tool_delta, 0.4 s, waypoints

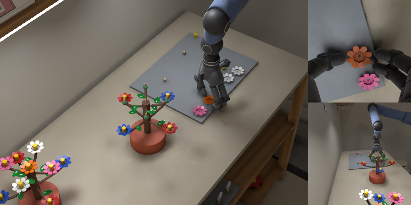R 170 1370 1371, 2 100 -3, 50 -3 -86, 53, tips 0 -38 163, 15 37 164, -15 37 164. Base. Camera 1390, -2 71 70, 100 3 0

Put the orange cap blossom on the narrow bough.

R500500502500499499495t500504496i500495496m500495496 B500500500
